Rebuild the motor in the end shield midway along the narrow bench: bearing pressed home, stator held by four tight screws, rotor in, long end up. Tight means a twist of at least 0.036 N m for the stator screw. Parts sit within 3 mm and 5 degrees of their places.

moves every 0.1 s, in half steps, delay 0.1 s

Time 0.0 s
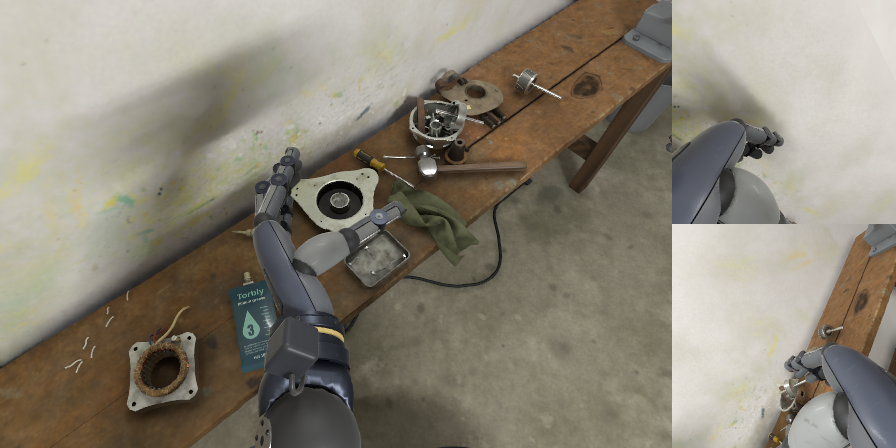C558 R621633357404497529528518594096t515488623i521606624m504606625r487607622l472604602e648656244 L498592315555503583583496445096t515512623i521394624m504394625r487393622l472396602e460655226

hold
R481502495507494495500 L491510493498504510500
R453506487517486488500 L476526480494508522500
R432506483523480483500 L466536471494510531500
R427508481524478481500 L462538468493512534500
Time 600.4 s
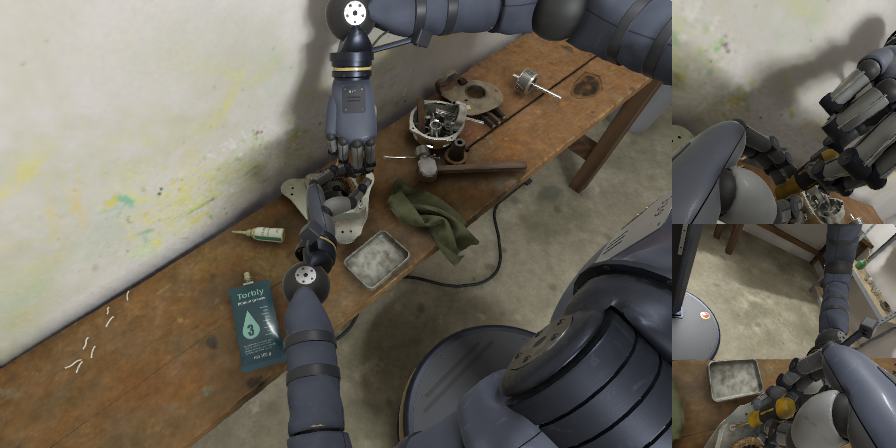C558 R505652374500600500502500400017t515530625i524562625m507562627r490541566l478539559e578607408 L504663373576507564564500423014t515469624i523440625m506440625r490457556l478458550e496657246

Ri500497500
Rt501508499i499499499m499495499
Rt501512498i499498499m499494499r500500497l501501498
hold
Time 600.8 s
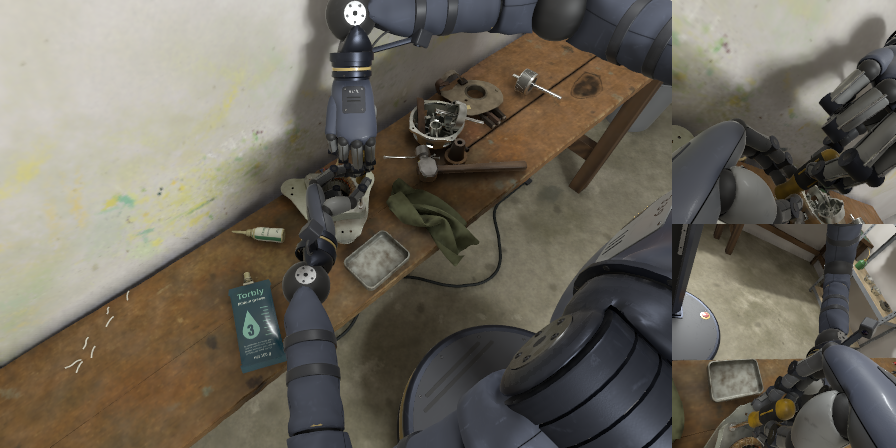C558 R505652374500600500502500400016t515530624i524560625m506561626r490541566l478539559e578607408 L504663373576507564564500423014t515469624i523440625m506440625r490457556l478458550e496657246

Ri499497499m500495498r500500497l501501497
Ri499496499r500500497 Lt500492498i500503499m500505498
Rm500494498l500500498 Lt500498500i500501500m500502500
Rr500500497l500500498 Lt500501500i500499500m500499500
Ri499496498l500500498 Lt500502500i500498500m500498500
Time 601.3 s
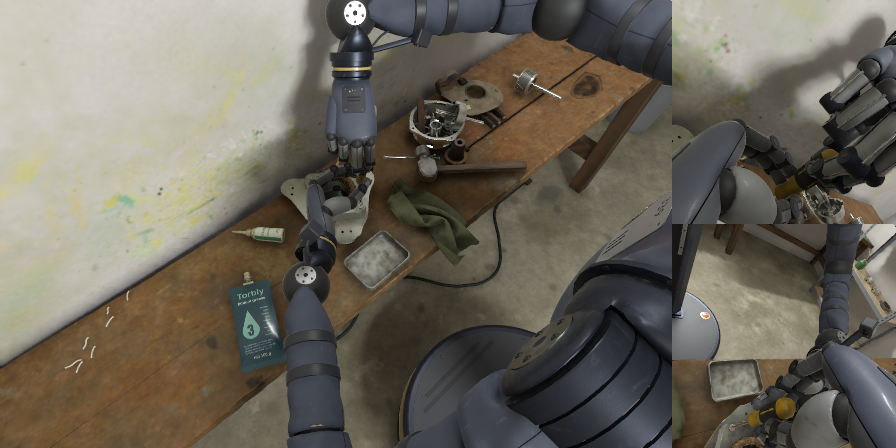C558 R505652374500600500502500400015t515531625i524561626m506561626r490541561l479540556e578607408 L504663373576507564564500423015t515470624i524440625m506440626r490457556l478458550e496657245

Rr500501497l500501498 Lt500503500i500496500m500496500
Rt500510497l500501498 Lt500504500i500494500m500495500r500500501
Rr500501497l500501498 Lt500504500i500494500m500493500r500501502l500501501
Rt500511497i500495499l500501498 Lt500502500r500502506l501502505
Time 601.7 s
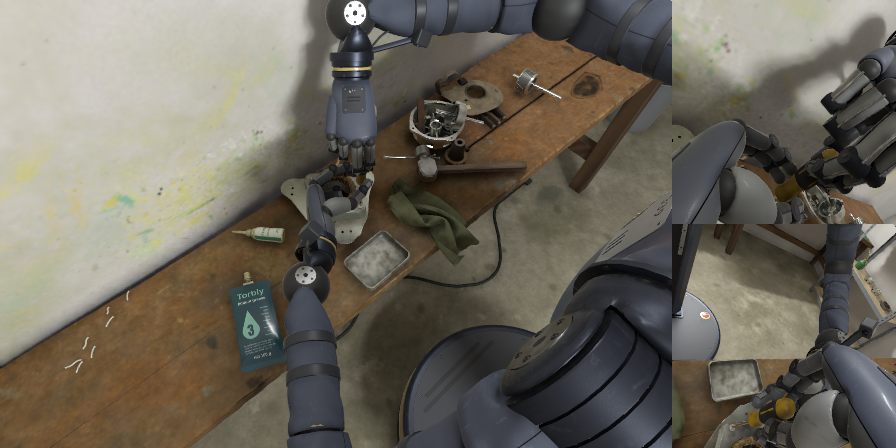C558 R505652374500600500502500400015t515531624i523561625m506561626r490541558l478541553e578607408 L504663373576507564564500423024t515474624i524435625m506435626r490457556l478458550e496657245

Rm500494497r500501498 Li500498500r500501504l501503505
Li500499500r500502506l501501506
Rr500501499 Lr500501505
Ll500500503
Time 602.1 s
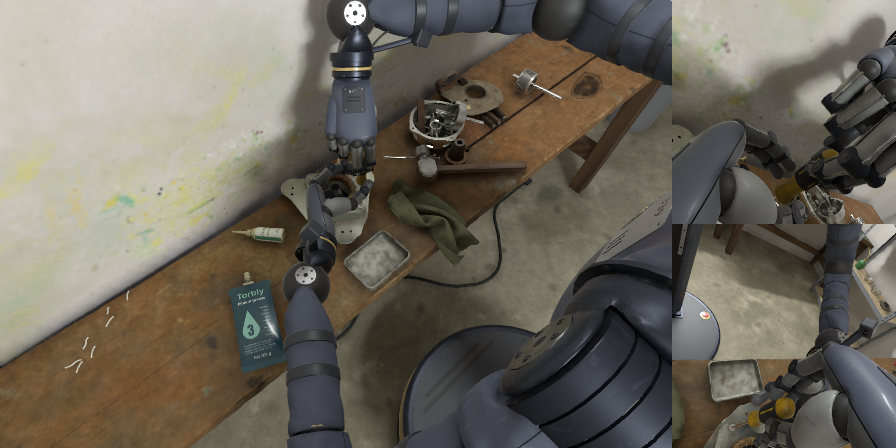C558 R505652374500600500502500400014t515531624i524560625m506560626r490542556l478542551e578607408 L504663373576507564564500423029t515475624i524432625m506431626r490459562l479461557e496657245

Rt500512497
Lr500500501l500500501
R500500500500510500500 Ll500500501
R501500502500546500500e540502528
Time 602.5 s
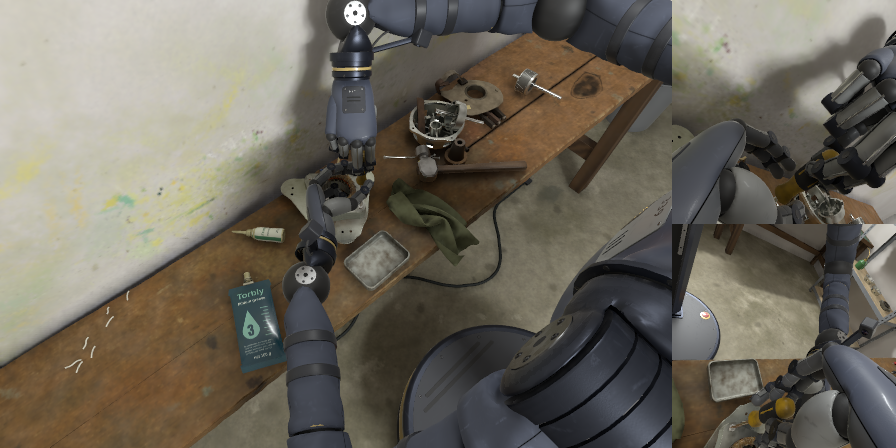C558 R505652374500600500499500400014t515531624i524560625m506561626r490543556l478542551e578607408 L504663373576507564564500423029t515475624i524432625m506431626r490460566l478461559e496657246

R502502504500582500500
R505502507500598500500e582494550
R506502504500600500500e573478543
R504502498501592502500
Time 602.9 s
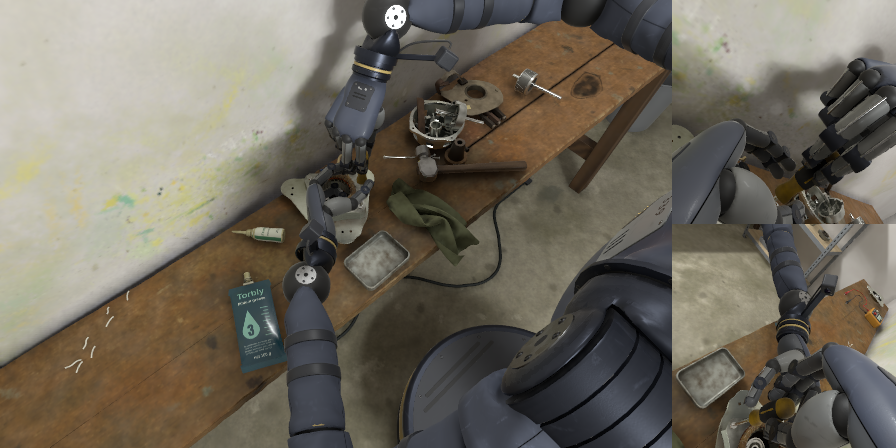C558 R505652375501600501438501421014t515531625i524560625m506561625r490543556l478542551e593605418 L504663374576507564564500423029t515475624i524432625m506431626r490460566l478461559e496657246

R503502497499582503500
R501502497498578501500e524484511
R502502499498578501500
R501502497500578500500
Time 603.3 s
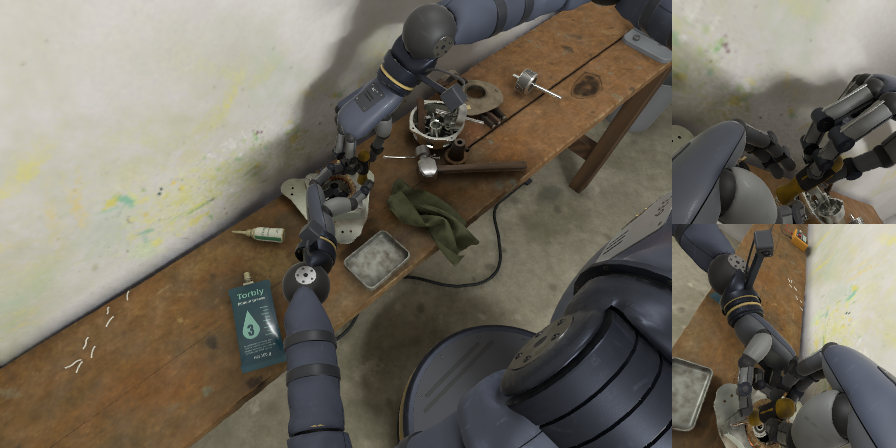C558 R506652374500600500405500469014t515531625i524560625m506561625r490543556l478542551e599601421 L504663373576507564564500423029t515475624i524432625m506431626r490460566l478461559e496656246

R501502497500584500500
R498502496500590500500
R498502496500594500500i498495498
R498502496500600500500
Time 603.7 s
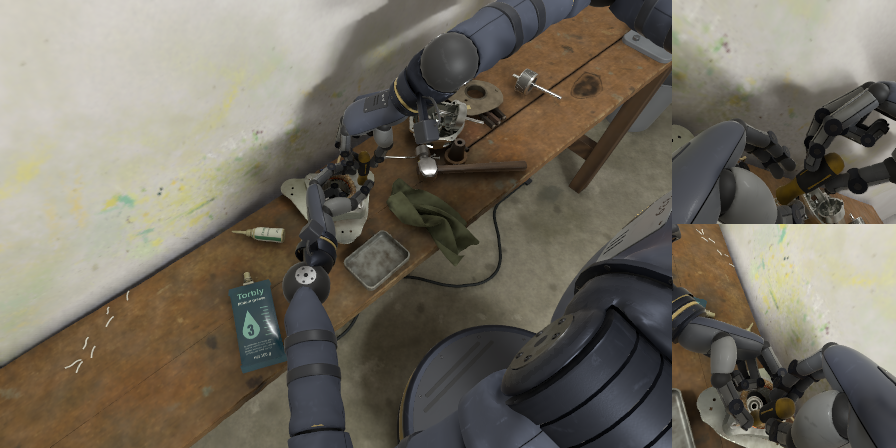C558 R506652374499600500405499533014t515531625i524560625m506561625r490543556l478542551e592602418 L504663373576507564564500423029t515475624i524432625m506431626r490460566l478461559e496656246

R498502496499602498500e419506452
R497502497501602497500
R497502497501602497500e418496440
R498502496501602497500e420466436
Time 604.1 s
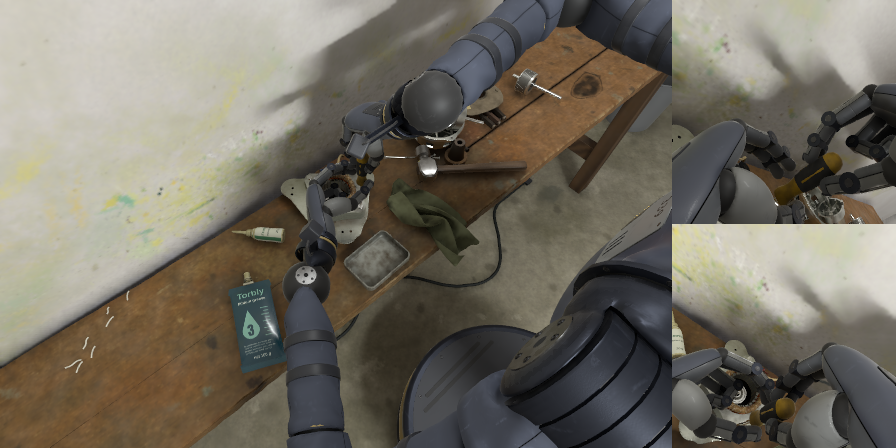C558 R505653373499600499453500588014t515531625i523560625m506561625r490543556l478542551e576603407 L504663373576507564564500423029t515475624i524432625m506431626r490460566l478461559e495657245

R498502501501572497500e445450454
R500500504501532497500e476460480 L500500500
R501500508
hold
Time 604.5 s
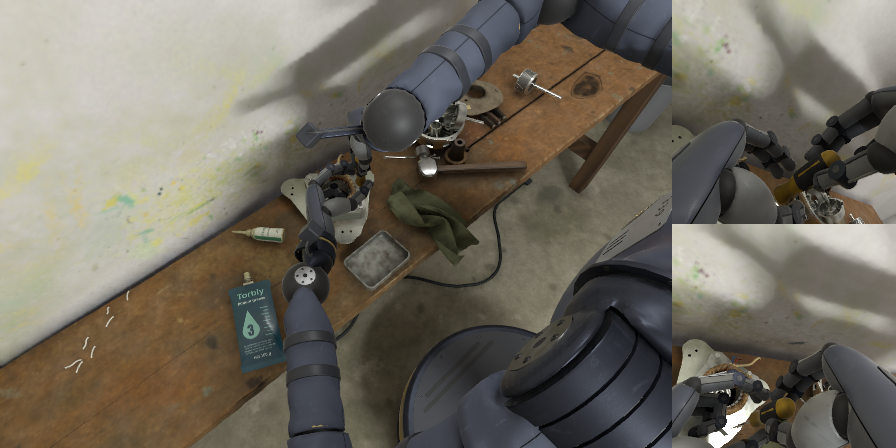C558 R505653374499600500484500599014t515531625i523560625m506561625r490543556l478542551e569595402 L504663373576507564564500423029t515475624i524432625m506431626r490460566l478461559e495657245

hold
hold
Lt500499500i500501500m500503499
Lt500496500i500504500m500506499
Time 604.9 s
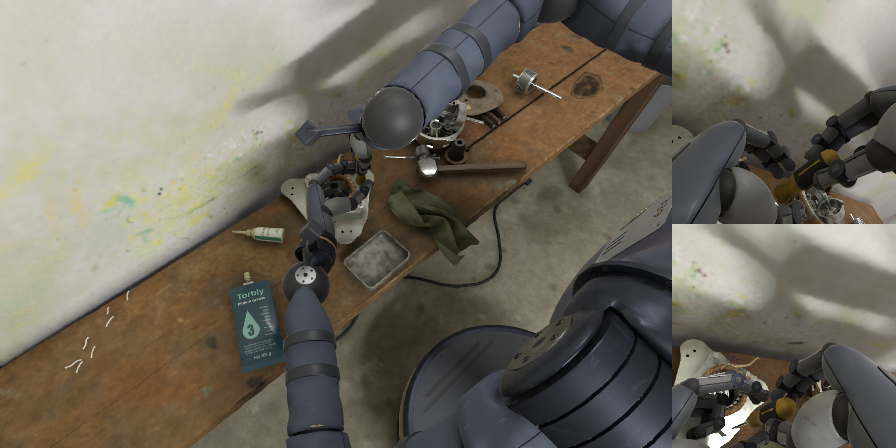C558 R505652374500600500484500599014t515531625i523560625m506561625r490543556l478542551e569595402 L504663373576507564564500423028t515475624i524432625m506431625r490460566l478461559e495657245

Lm500505500
Lt500496500i500504500m500504500
Lt500496500i500504500m500504500
Li500504500m500505500
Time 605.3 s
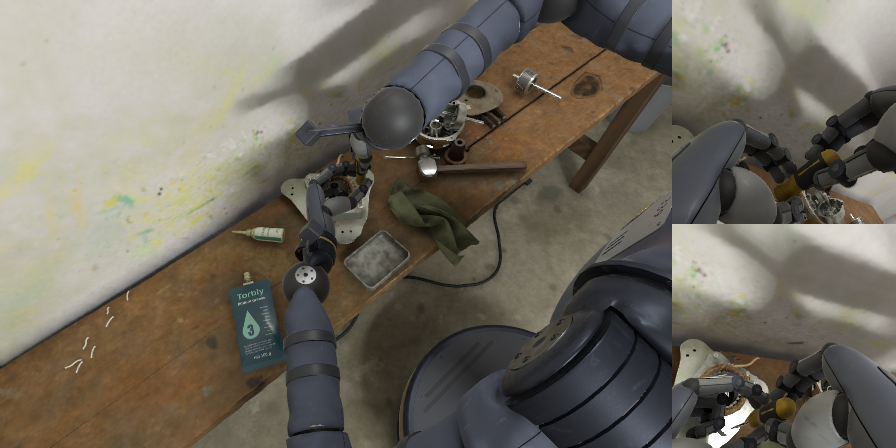C558 R505652374500600500484500599014t515531625i523560625m506561625r490543556l478542551e569595402 L504663373576507564564500423018t515471624i524437625m506438625r490460566l478461559e495657245

Lt500501500i500505500m500505500
Li500505500m500499500
Lt500499500i500501500m500501500
Lt501493499m500503499
Lt501489498i499503498m500506498r500500497l501500498
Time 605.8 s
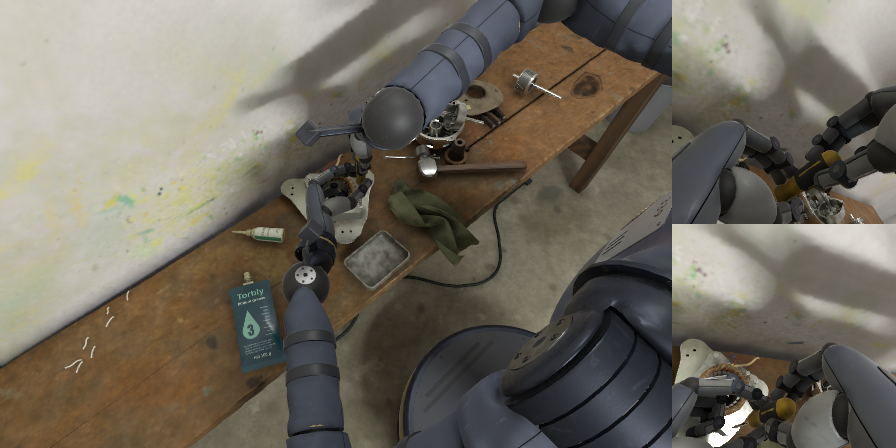C558 R505652374500600500484500599014t515531625i523560625m506561625r490543556l478542551e569595402 L504663373576507564564500423016t515471625i524439626m506439626r490460566l478461559e495657245

Lt501488497i499506498m500506497
Lr500500497l501499497
Rt500511497m500495499 Lt501488497i499506498m499507497r500500497
Rt500505499i500498500m500498500 Lr500500497l501500498
Rt500499500i500501500m500500499 Lr500500497l500500498
R500502500t500498500i500502500m500502499
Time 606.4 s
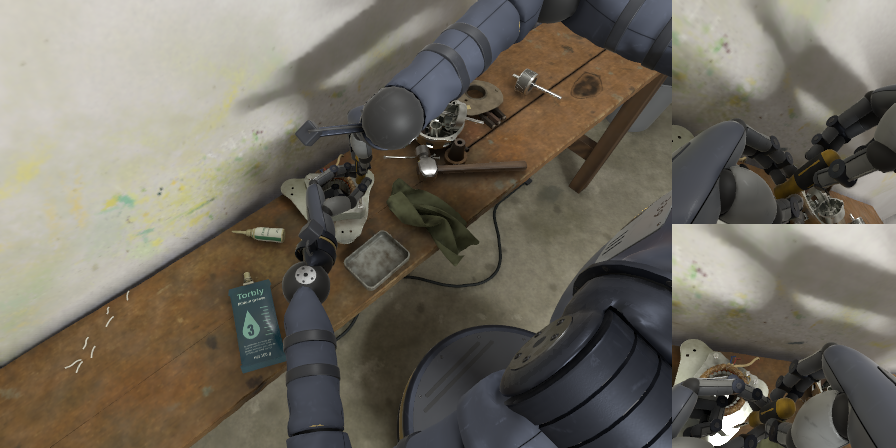C558 R505652374500600500484500599016t515530625i523561625m506561626r490543556l478542551e569595402 L504663373576507564564500423014t515469624i524440625m506440625r490460560l479460555e495657245

Rt500497500i500503500m500503500 Lr500500497l500500498
Rt500496500i500504500m500504500
Rt500493500i500508500m500509500r500498502l500499501 Lr500499498l500499498
Rt500495500m500507500r500498506l501498505
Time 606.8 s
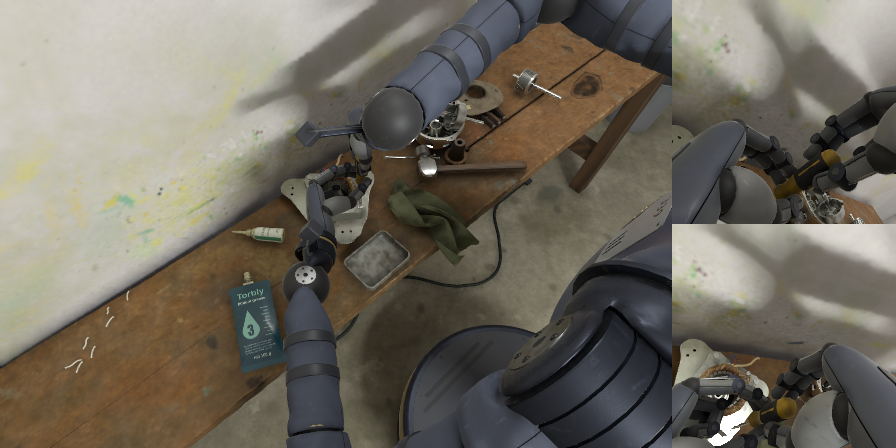C558 R505653374500600500484500599025t514526625i523566625m506566625r490542556l478542551e569595401 L504663373576507564564500423014t515469624i524440625m506440625r491460558l479460553e495657245

Rr500500505l500499503
Rm500501500r500499503l501499505 Lr499499499l500499499
Rr500500502l501499504
Rr500500502
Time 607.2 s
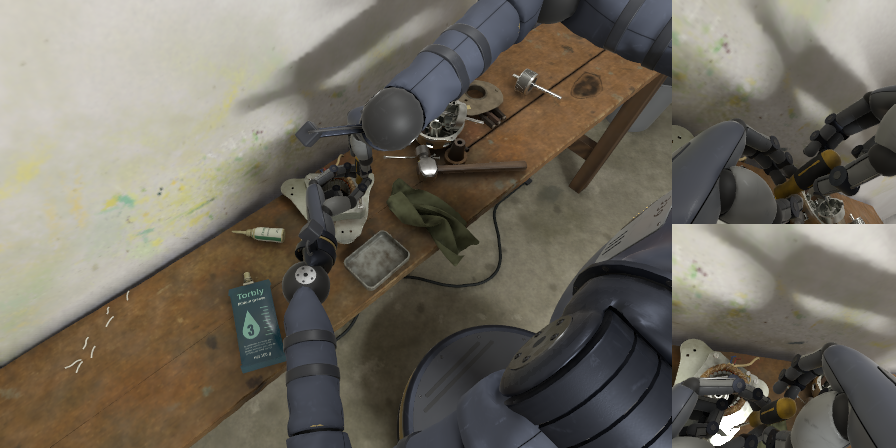C558 R505653374500600500484500599033t514523625i523570625m506571625r490540562l479540557e569595401 L504663373576507564564500423014t515469624i524440625m506440625r490458557l478459552e495657245

R500498500t501500500r500500502l500500502e500486500 Lt500488497r500499499
R501498497500470500500r500500502e514464513
R503498497500430500500r500500502l500500501
R506498498500406500500r500500502
